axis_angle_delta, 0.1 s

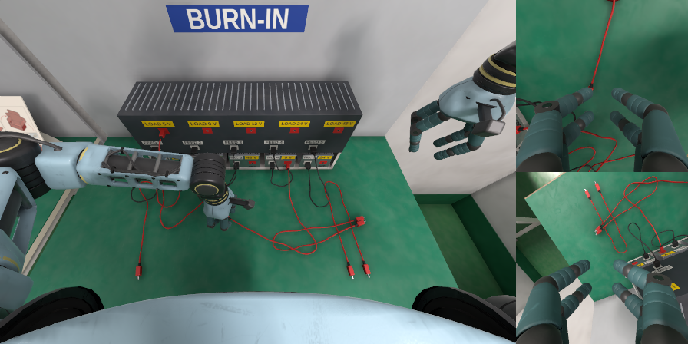R 390 -348 348, 0 0 -100, 42 91 0, 29, tips 19 -23 131, 19 22 131, -19 22 131, -19 -23 131. L 332 97 102, 0 0 -100, -98 20 0, 23, tips 19 20 131, 19 -20 131, -19 -19 131, -19 19 131. Base. Head 0 57. Camera 124 -1 651, 55 0 -84, 0 -100 0

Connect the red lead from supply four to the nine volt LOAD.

right position: 0.0 0.0 0.0; index: 0.0 0.0 0.0; middle: 0.0 0.0 0.0; ring: 0.0 0.0 0.0
left position: 0.0 0.0 4.0; rotation: 0.65 0.72 -0.23 0.3; gripper: 2.3; thumb: 0.0 0.0 0.0; index: 0.0 0.0 0.0; middle: 0.0 0.0 0.0; ring: 0.0 0.0 0.1
base: 0.0 0.0 0.0
